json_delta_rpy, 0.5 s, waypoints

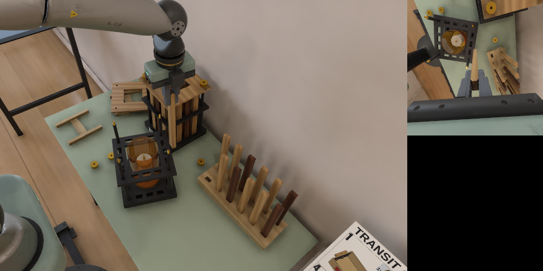R 531 44 413, 0 0 -100, 99 -14 0, 11. Base. Camera 214 -436 985, 42 46 -78, 78 -62 6

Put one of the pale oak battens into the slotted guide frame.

{"arm": {"position": {"x": -145.8, "y": 42.4, "z": 60.8}, "rotation": {"roll": 0.2, "pitch": 0.2, "yaw": -13.9}, "grip": 0.00}, "base": {"forward": 0.0, "left": -0.2, "turn_left": 0.0}}
